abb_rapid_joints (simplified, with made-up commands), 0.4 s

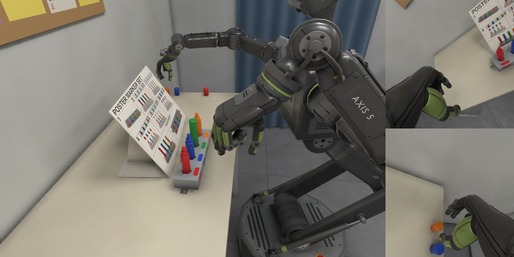R joints 102 61 -99 72 67 -68 50, 592 -506 110, 0 0 -100, 81 -58 0, 43, tips 15 18 124, 24 75 125, 6 76 125, -10 40 66, -21 39 59. L joints 130 88 -79 108 98 -102 18, 340 429 302, 0 0 -100, -100 9 0, 27, tips 15 -17 125, 15 -75 125, 6 -44 74, -10 -41 66, -21 -39 59. Torso joints 278. Base. Camera 399 817 599, 5 -85 -53, -100 0 -8
T_ROB_R: MoveAbsJ [101.7,61.4,-98.7,71.7,67.2,-67.9,50.3], v10, fine, tool0;
T_ROB_R: g_MoveTo 43.1;
T_ROB_R: Set_thumb [15.3,17.7,124.2];
T_ROB_R: Set_index [24.3,75.5,125.3];
T_ROB_R: Set_middle [5.8,76.1,125.0];
T_ROB_R: Set_ring [-9.8,40.0,66.2];
T_ROB_R: Set_little [-20.9,38.7,59.5];
T_ROB_L: MoveAbsJ [129.7,88.3,-78.7,108.4,97.6,-102.4,17.5], v10, fine, tool0;
T_ROB_L: g_MoveTo 27.3;
T_ROB_L: Set_thumb [15.2,-17.3,124.9];
T_ROB_L: Set_index [15.4,-75.4,125.5];
T_ROB_L: Set_middle [6.1,-43.9,74.2];
T_ROB_L: Set_ring [-9.9,-40.6,65.7];
T_ROB_L: Set_little [-21.1,-38.9,59.3];
Set_torso [278.2];
Set_base [0.0,0.0,0.0];

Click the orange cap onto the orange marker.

T_ROB_R: MoveAbsJ [99.4,60.1,-100.1,68.5,65.4,-66.2,54.9], v80, fine, tool0;
T_ROB_R: g_MoveTo 42.9;
T_ROB_R: Set_thumb [15.4,17.7,124.2];
T_ROB_R: Set_middle [5.7,76.8,125.0];
T_ROB_R: Set_ring [-9.9,39.9,66.3];
T_ROB_R: Set_little [-20.6,38.7,59.5];
T_ROB_L: MoveAbsJ [129.7,88.2,-78.7,108.3,97.6,-102.4,17.5], v10, fine, tool0;
T_ROB_L: Set_thumb [15.3,-17.4,124.9];
T_ROB_L: Set_index [15.3,-76.0,125.4];
T_ROB_L: Set_middle [6.0,-44.0,74.4];
T_ROB_L: Set_ring [-10.1,-40.6,65.4];
T_ROB_L: Set_little [-20.8,-38.8,59.4];
Set_base [0.1,0.0,0.0];
